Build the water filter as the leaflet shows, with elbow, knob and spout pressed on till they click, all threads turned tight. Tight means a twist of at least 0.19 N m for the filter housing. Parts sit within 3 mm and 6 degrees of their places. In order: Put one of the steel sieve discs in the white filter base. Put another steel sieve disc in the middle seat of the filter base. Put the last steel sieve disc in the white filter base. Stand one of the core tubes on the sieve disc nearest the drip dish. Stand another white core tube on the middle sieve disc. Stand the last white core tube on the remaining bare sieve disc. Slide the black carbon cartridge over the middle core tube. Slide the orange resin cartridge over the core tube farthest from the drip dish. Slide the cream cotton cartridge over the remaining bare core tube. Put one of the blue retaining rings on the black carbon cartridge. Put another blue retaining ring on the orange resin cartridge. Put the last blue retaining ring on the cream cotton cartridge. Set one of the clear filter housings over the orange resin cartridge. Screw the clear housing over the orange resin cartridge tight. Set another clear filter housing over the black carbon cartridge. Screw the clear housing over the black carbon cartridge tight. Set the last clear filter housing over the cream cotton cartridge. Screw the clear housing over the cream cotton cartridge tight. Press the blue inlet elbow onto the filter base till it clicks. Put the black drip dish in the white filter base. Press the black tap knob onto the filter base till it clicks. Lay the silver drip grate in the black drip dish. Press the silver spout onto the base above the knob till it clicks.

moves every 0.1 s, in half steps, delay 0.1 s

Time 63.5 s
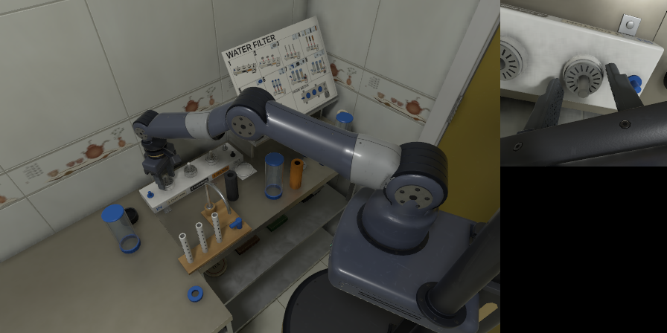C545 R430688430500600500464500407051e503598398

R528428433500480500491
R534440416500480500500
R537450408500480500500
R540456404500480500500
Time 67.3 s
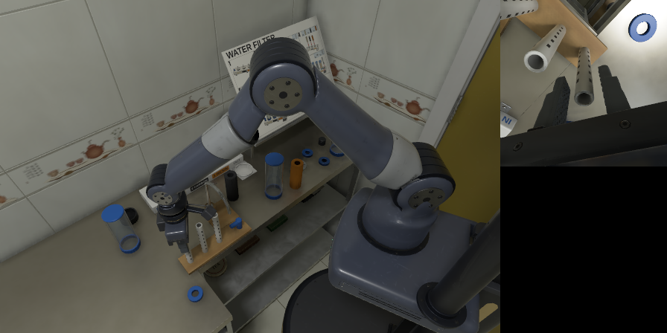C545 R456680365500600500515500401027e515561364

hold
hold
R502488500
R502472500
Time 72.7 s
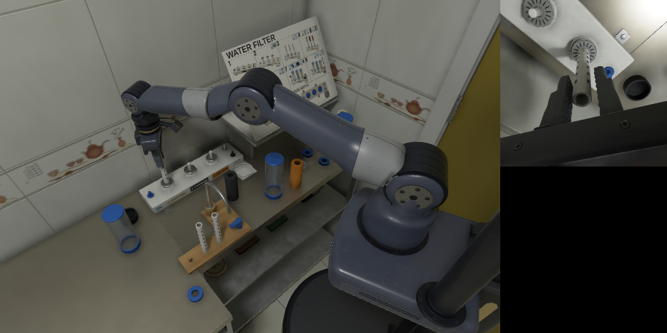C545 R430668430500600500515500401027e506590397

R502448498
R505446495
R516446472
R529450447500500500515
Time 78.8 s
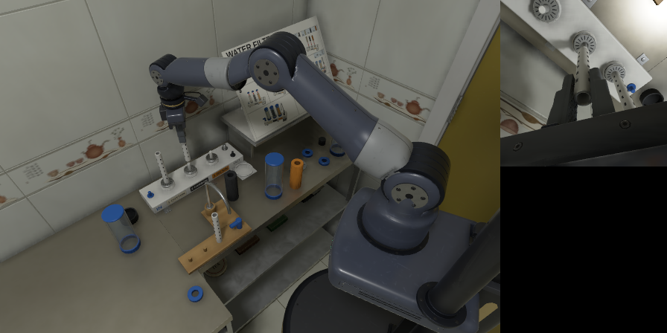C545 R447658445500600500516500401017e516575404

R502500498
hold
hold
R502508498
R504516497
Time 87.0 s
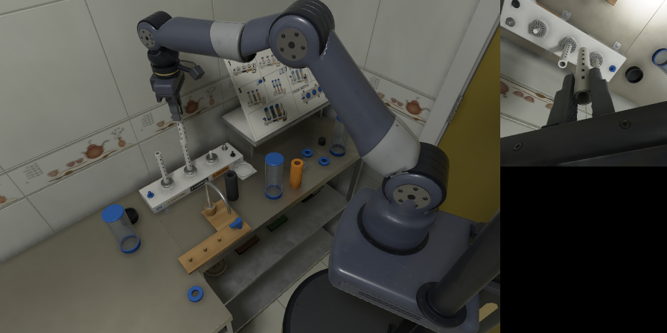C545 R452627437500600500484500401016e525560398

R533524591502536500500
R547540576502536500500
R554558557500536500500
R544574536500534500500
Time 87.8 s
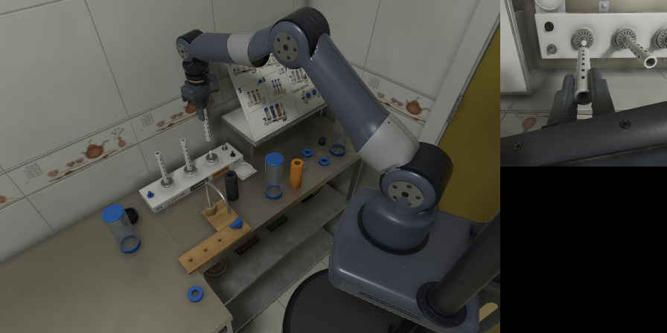C545 R465652459501600500441500419016e527567409

R502526498
R502514498
R502506498
hold
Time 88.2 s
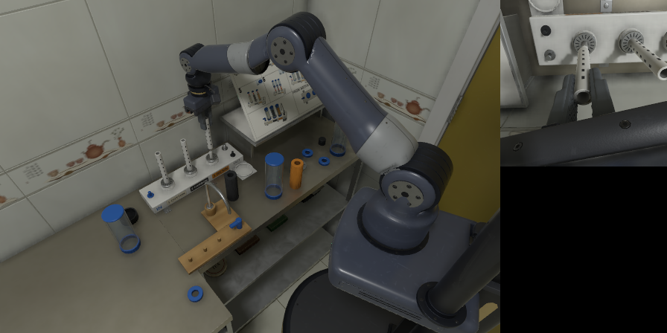C545 R465658459500600500440501420016e526568410

hold
R500498500
hold
hold
R502508498
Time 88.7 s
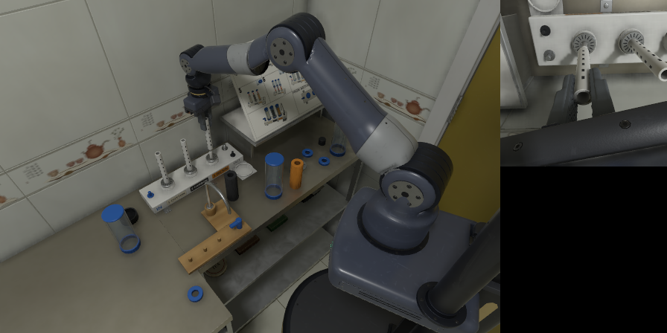C545 R465658459500600500441501420016e526569410

R502518498
R502520498
R502518498
R502522498
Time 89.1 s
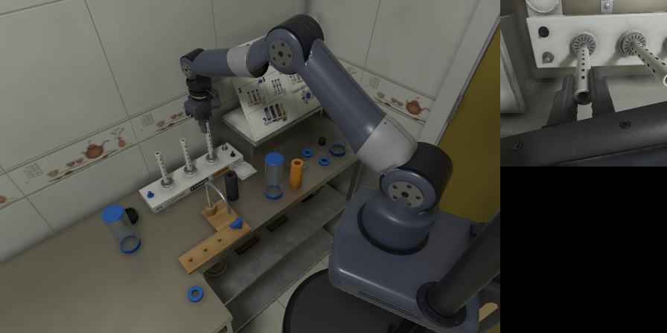C545 R465662459500600500441501420016e525570410

R502528498
R502524498
R502516500
R502506500
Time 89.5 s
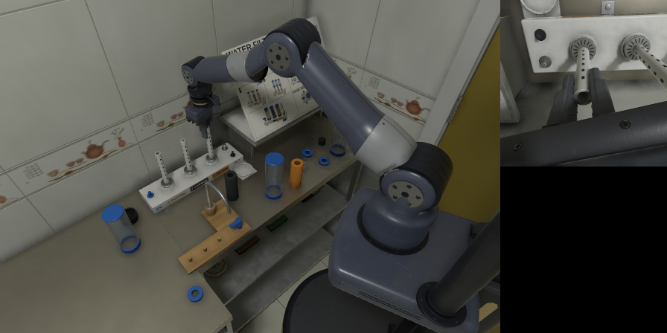C545 R465667459500600500441500420016e524572411

hold
hold
R502500498500500502511
hold
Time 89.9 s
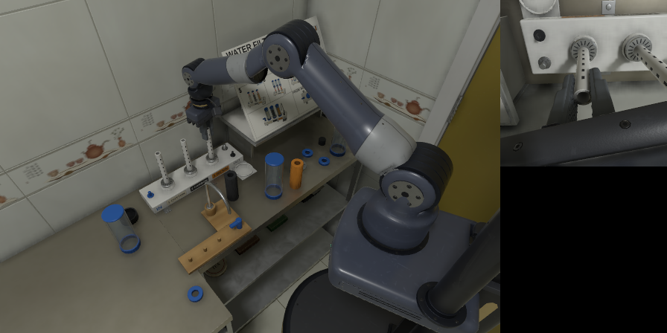C545 R465668459500600500441500420020e524572411

hold
hold
R502494500
R502478500
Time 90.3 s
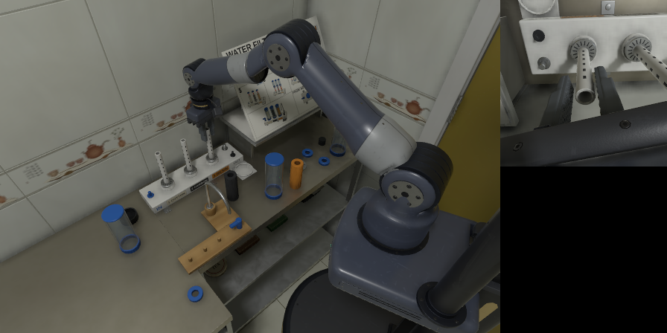C545 R465668459500600500441500420027e524572411

R502458500
R502434496500502500500
R507424489500504500537
R520442464500508500500
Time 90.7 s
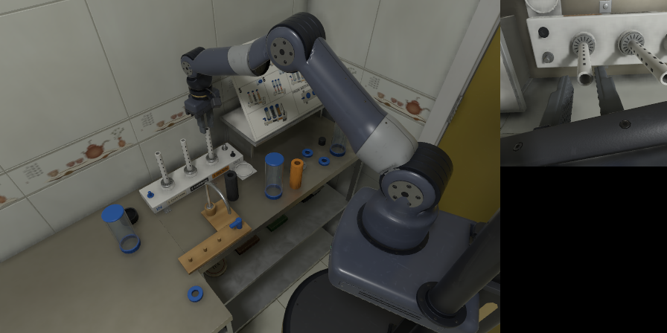C545 R465656458499600500439500421030e527566409

R536476440500510500500
R544504423500512500500
R549526415498514500500
R549540413498516500500
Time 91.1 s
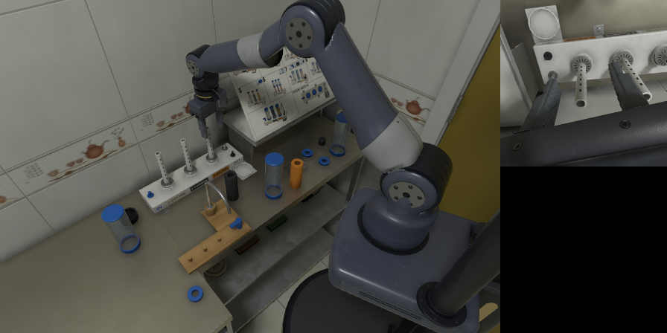C545 R474656442499600500432500426064e533554400

R546548419500516500500
R541556428500514500500
R535560442498512500500
R525554461498510500500
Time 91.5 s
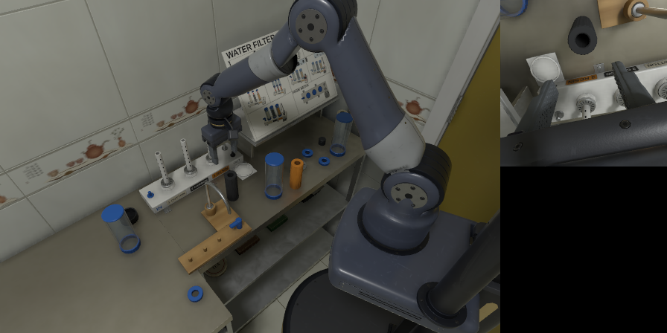C545 R483668426500600500425500434064e534551394

R513542479500506500500
R505528493500504500500
R502516498
R502506500
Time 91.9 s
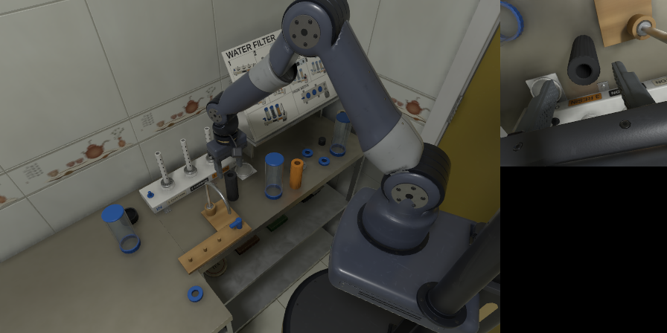C545 R484675424500600500422500437064e531553395

hold
hold
R502512500
R502526500
R502536500
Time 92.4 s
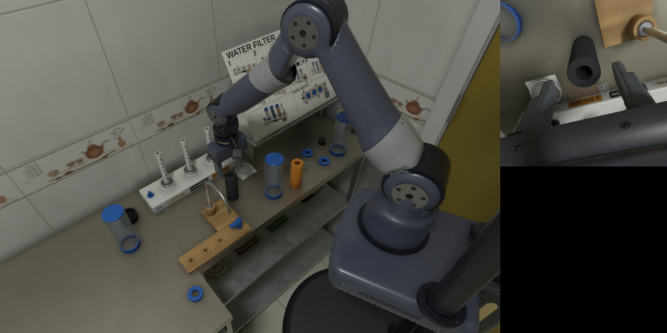C545 R484676424500600500422500437064e531554395

R502540498
R502534498
R502524498
hold
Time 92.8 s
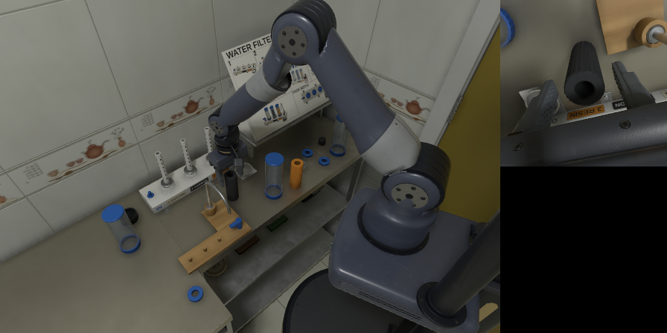C545 R484684424500600500422500437064e527558398

R502502500
R502498500500502500466
hold
hold
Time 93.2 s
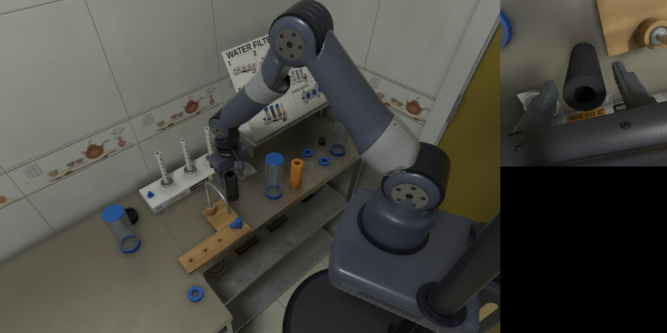C545 R484686424500600500422500438063e526559398

hold
hold
hold
R502496500
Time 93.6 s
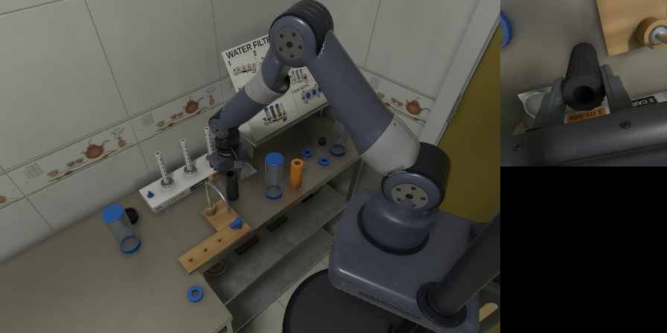C545 R484686424500600500422500438039e526559398

R500478500
R496454503
R481428510
R466410516
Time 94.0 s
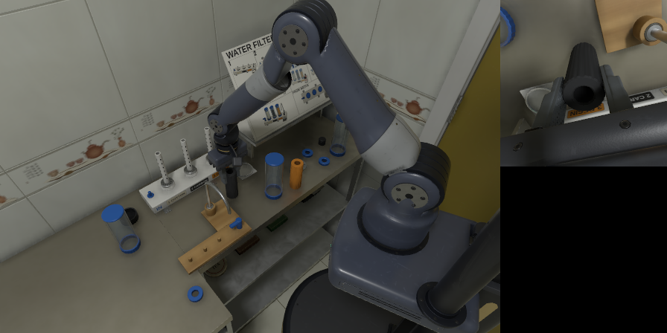C545 R483681424500600500422500438039e528556397

R455404521
R448408526
R442412529
R438414529
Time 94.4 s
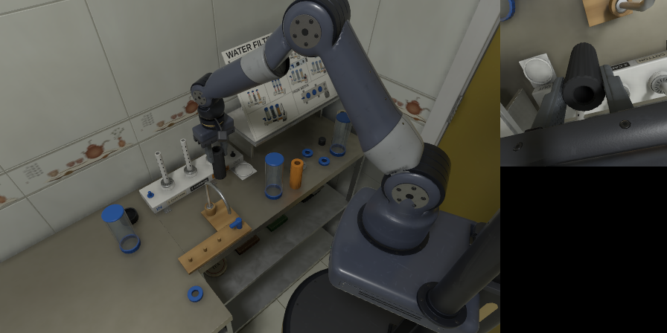C545 R472659429500600500422500438039e532552394

R438416531
R435420534
R435426536
R435436536
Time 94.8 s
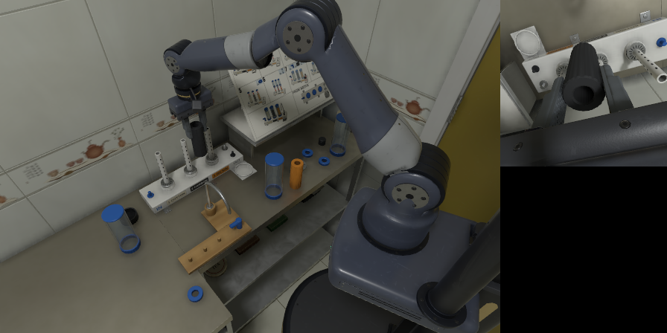C545 R460643436500600500422500438039e528556396

R449462534
R464490532
R481504522
R495510511
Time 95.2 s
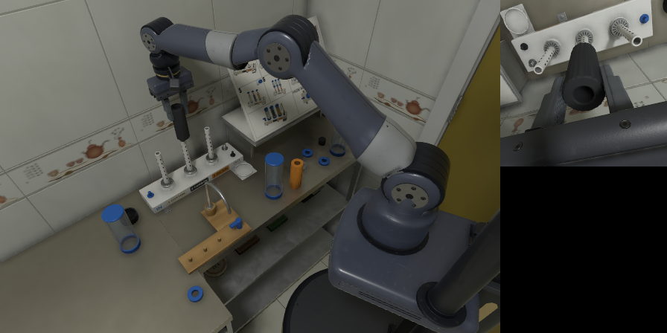C545 R447634444500600500422500438039e519569401

R502508504
hold
R502500500
hold
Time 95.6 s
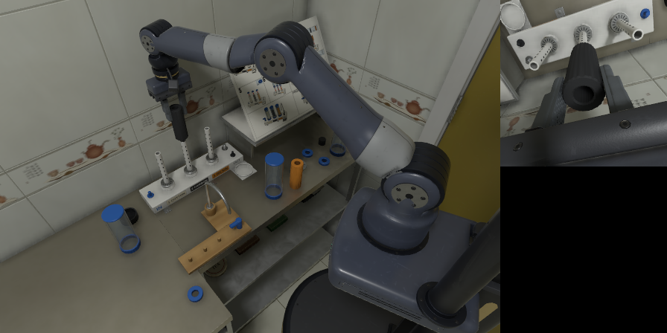C545 R447636445500600500422500438039e519570402

hold
R504510498
R506522497
R506526497
R504526498
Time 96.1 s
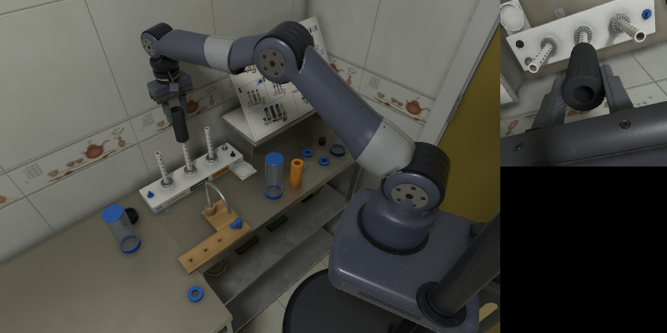C545 R448640444500600500422500438039e519569402

R502536500
R502548500
R502558500
R502560500
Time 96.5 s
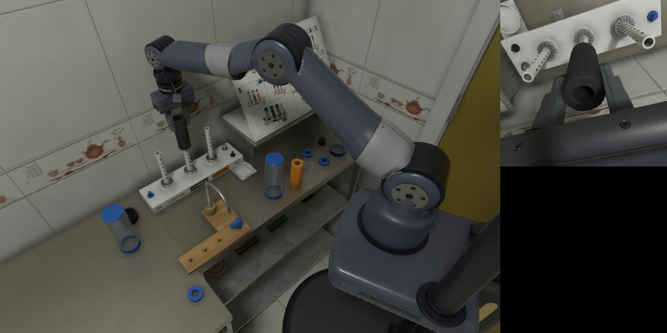C545 R448649444500600500422500438039e518572403

R502562498
R502564498
R502560500
R502556500
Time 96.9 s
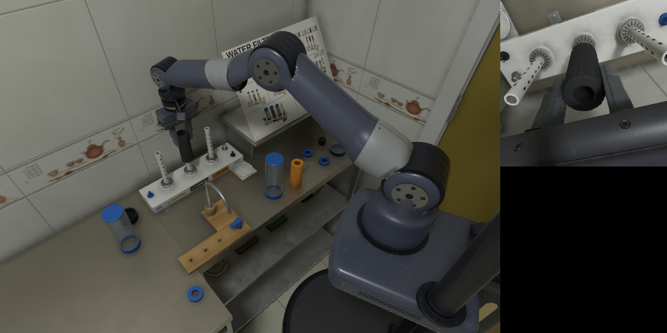C545 R448663444500600500422500438039e515577404

R502540500
R502524498
R502508498
hold
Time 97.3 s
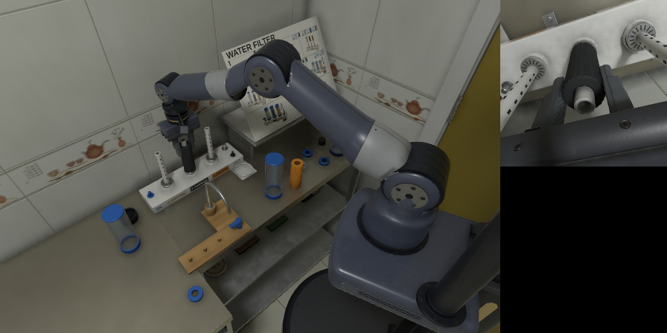C545 R448671444500600500422500438039e514580405

hold
R502500500500500500510
hold
hold
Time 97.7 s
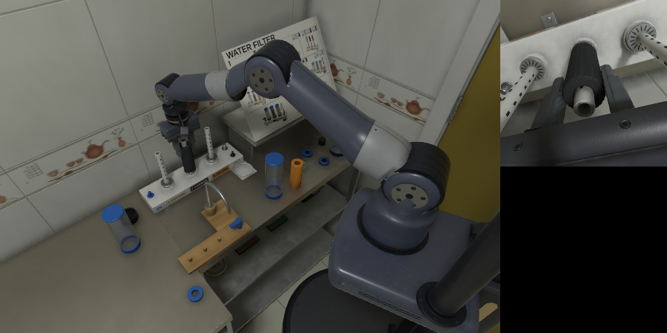C545 R448672444500600500422500438049e514580405

hold
R502488500
R502470500
R504448502500502500500
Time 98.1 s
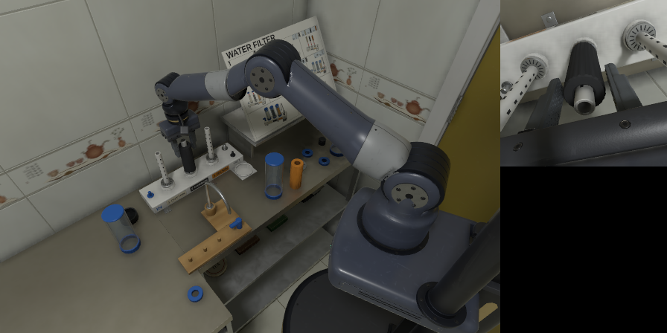C545 R448669444500600500422500438049e515579404

R505430507500510500500
R520434521500518500500
R542454535500524500500
R566480538500530500515
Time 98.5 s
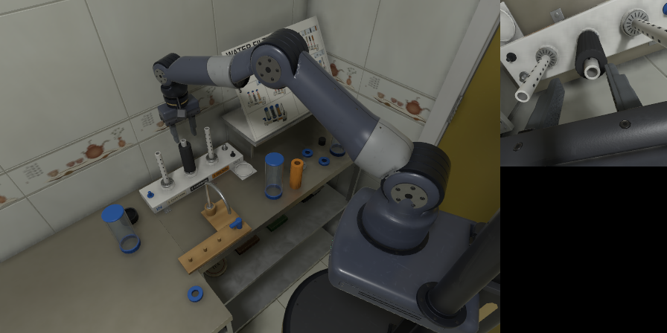C545 R450657448500600500416500445049e518574404

R585496531500534500500
R593506515500534500500
R598508506500536500500
R595510495500534500500
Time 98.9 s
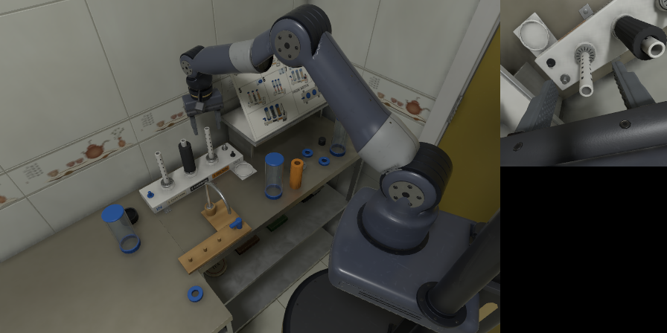C545 R471657453500600500404500472064e530561406

R596512490500534500500
R594512485500534500500
R595512483500534500500
R593512479500534500500
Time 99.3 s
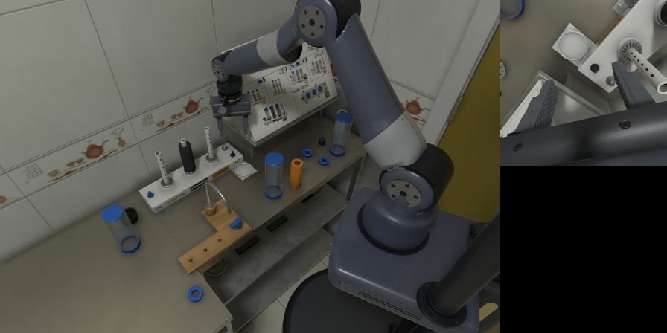C545 R492660450499600500400500497064e541551404

R593514477500536500500
R592514475500536500500
R592516473498534500500
R592518471498534500500
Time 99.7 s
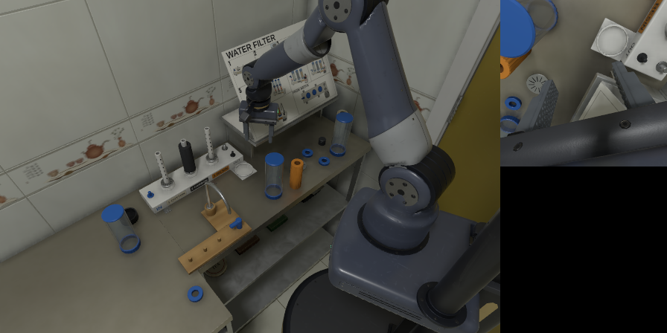C545 R512664444499600500403499524064e551544401

R588520470500534498500
R586524468500534498500
R583526468500534500500
R566526474500528500500
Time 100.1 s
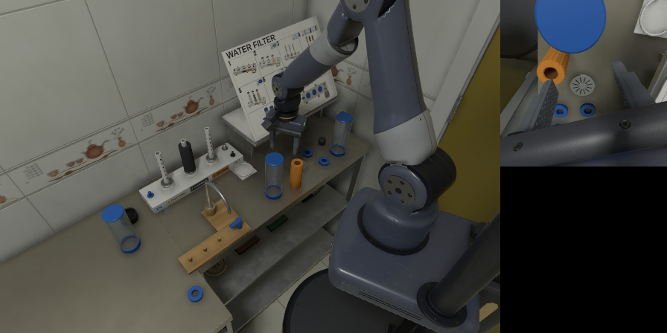C545 R529669438500600500411500546064e556541400

R547528482500520500500
R526524489500514500500
R513518495500508498500
R504510498500504498500
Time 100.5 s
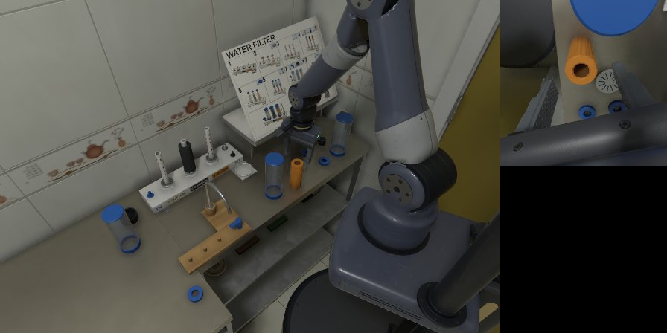C545 R537675435500600500419500559064e559541402

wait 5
R500500500
hold
R500500500
hold
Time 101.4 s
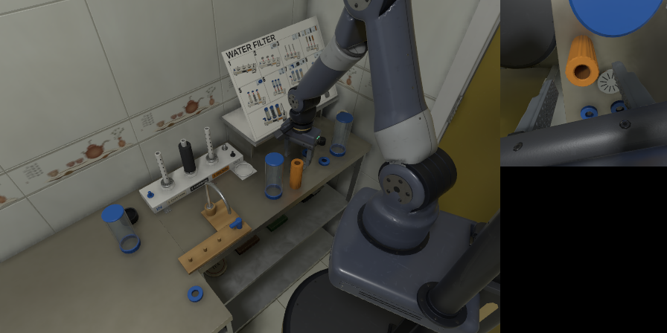C545 R537675435500600500419500559064e558542403

hold
R500512498
R500526498
R502538498
R502540498
R502534498
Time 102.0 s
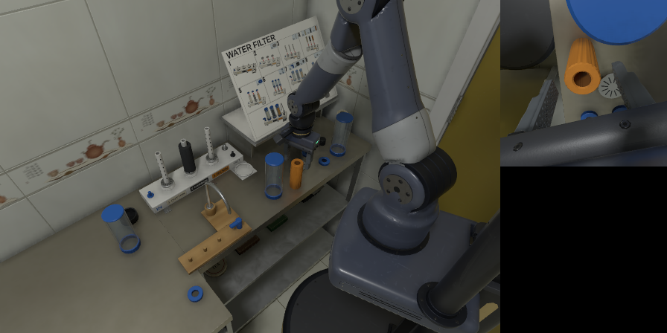C545 R537681434500600500419500559064e555546408

R500524498500500502500
R500512498
hold
hold
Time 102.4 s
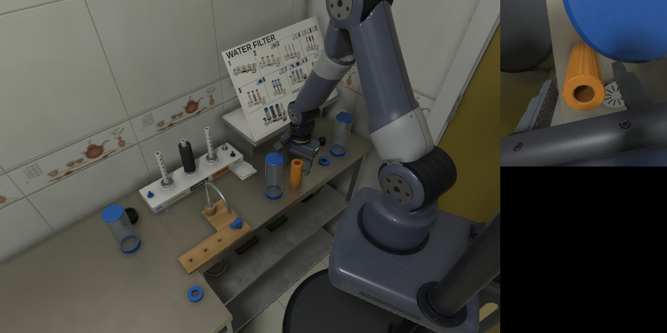C545 R537686434500600500419500559064e553548410

R500498500500500500466
hold
hold
hold
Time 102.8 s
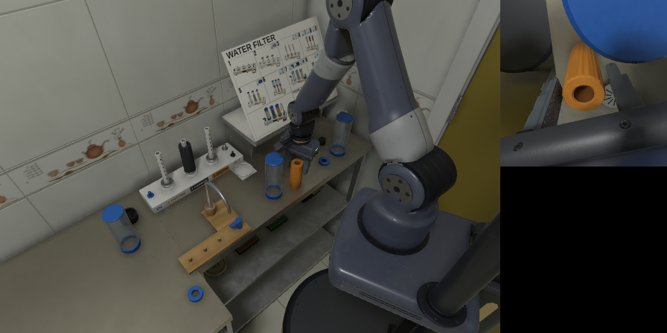C545 R537686434500600500419500559043e553548410

hold
hold
R502496500
R502480500
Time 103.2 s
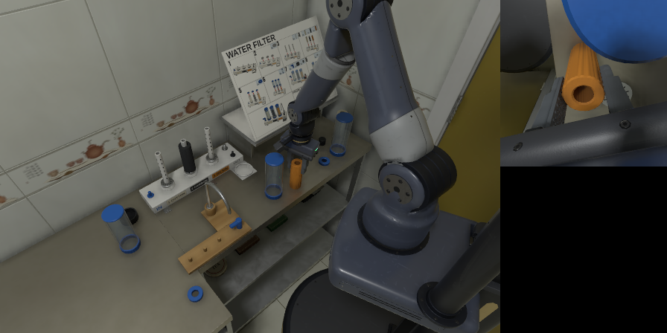C545 R537686434500600500419500559039e553548410

R500456500
R496424502
R494402503
R487394506
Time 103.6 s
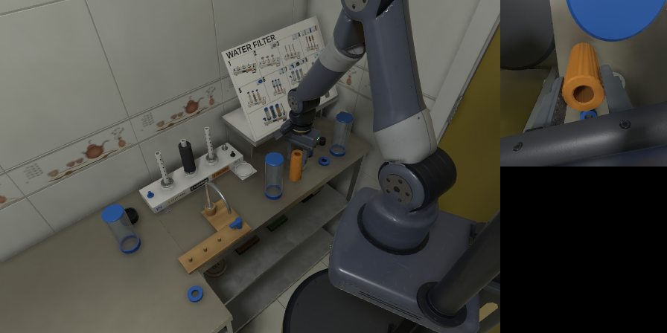C545 R537671435500600500419500559039e560539399

R478394511
R466398518
R457402523
R444410527
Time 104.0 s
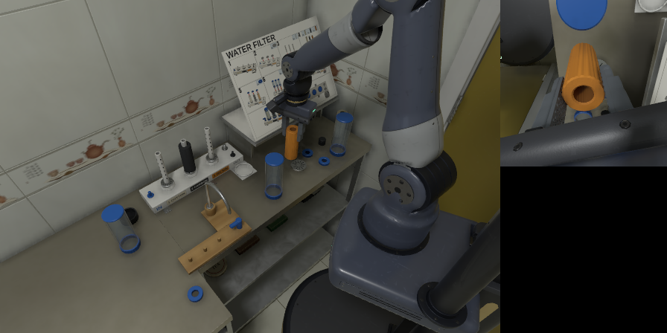C545 R529648439500600500419500559039e567534388

R436422530
R423434533
R417444536
R411456537
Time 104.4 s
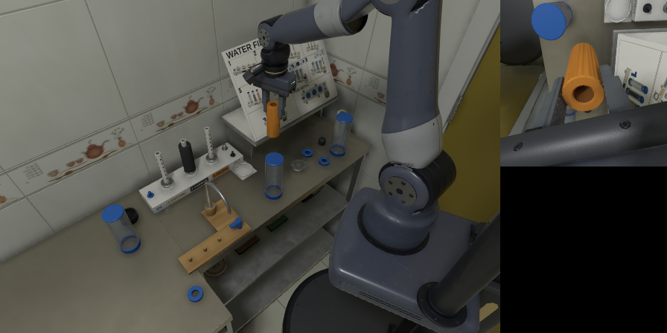C545 R513633446500600500419500559039e562535390

R405466539
R403476537
R399482534
R398490530
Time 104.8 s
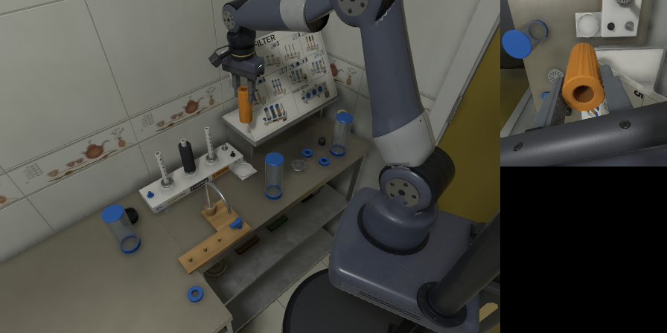C545 R492627454500600500419500559039e549543398

R396498528
R401512520
R410522511
R437530504
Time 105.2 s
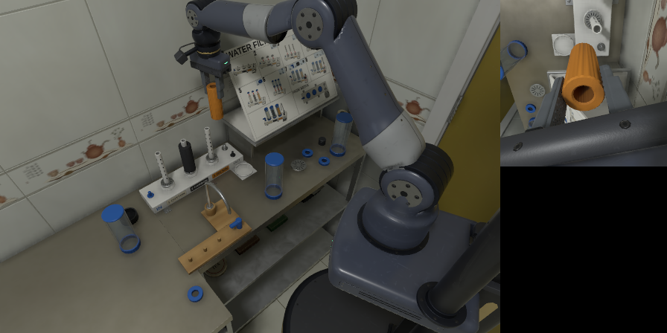C545 R470629459500600500419501559039e533557406

R466534502
R486526498
R496516498
R500508500
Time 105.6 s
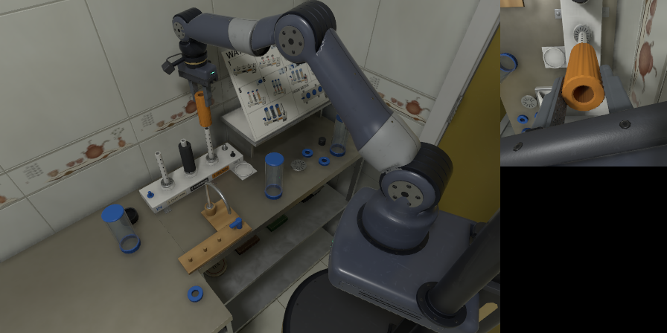C545 R465635459500600500419500559039e530562407

R502504500
hold
hold
hold
hold
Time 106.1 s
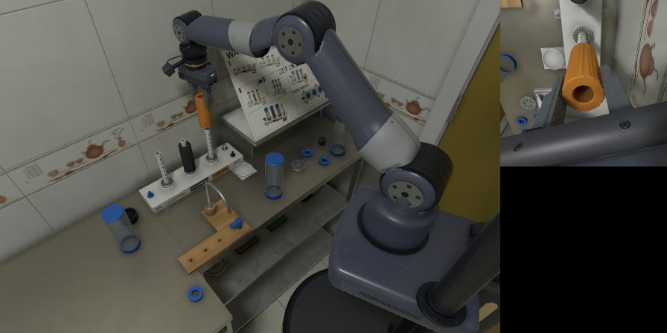C545 R464636459500600500419500559039e529562407

hold
R504498498
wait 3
R502508498
R502520496
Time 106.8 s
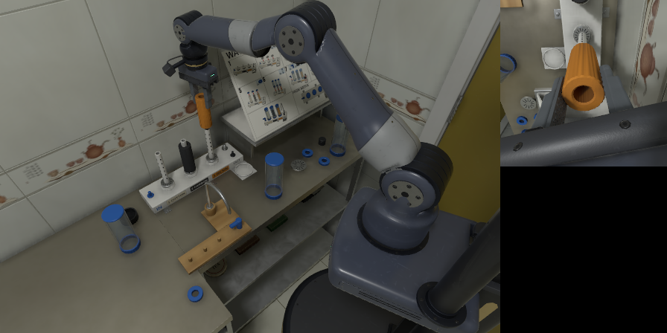C545 R465637459500600500419500559039e529562407

R502526496
R502526498
R504536498
R504550498
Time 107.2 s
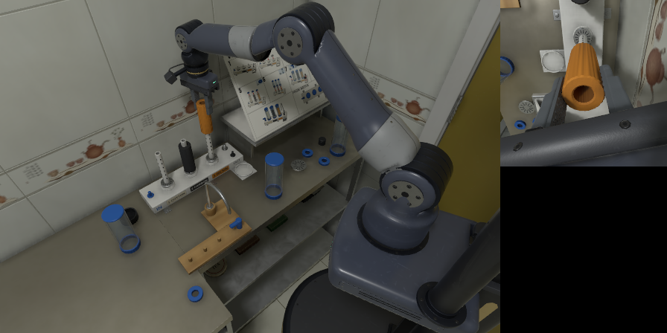C545 R465644458500600500419500559039e529563408

R502558500
R500562500
R502562498
R502560498
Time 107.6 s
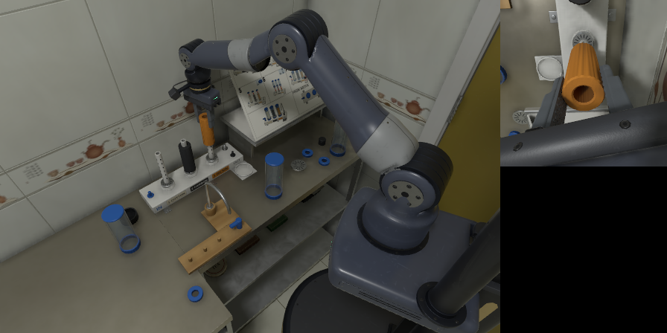C545 R465656458500600500419500559039e527567409

R502558500
R502556500
R502542498
R502524498
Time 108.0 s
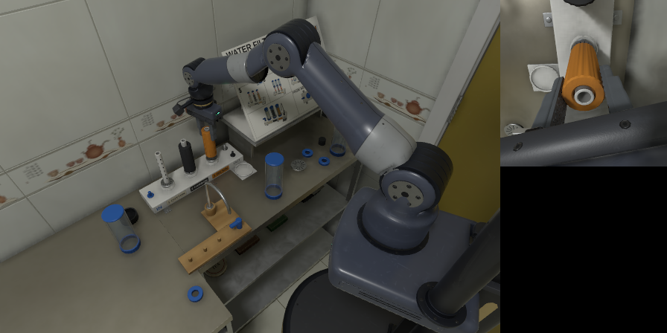C545 R465670458500600500419500559039e524573412

R502510498
hold
hold
R502500500500500500510
hold
